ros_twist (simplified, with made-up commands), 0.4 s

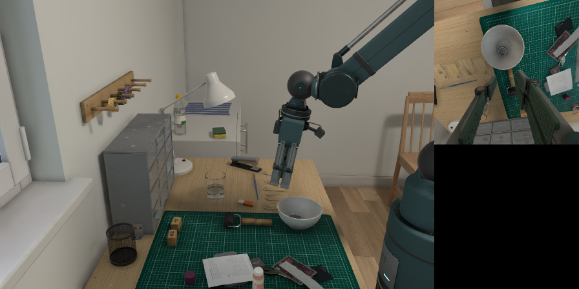R 468 -110 937, 14 -3 -99, 21 98 0, 53. Camera 598 989 1474, 7 -93 -36, -100 -7 -1

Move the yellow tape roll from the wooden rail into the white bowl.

twist: {linear: {x: 0.192, y: 0.014, z: 0.141}, angular: {x: -0.04, y: -0.28, z: 0.15}}
gripper: {position: 0.053}
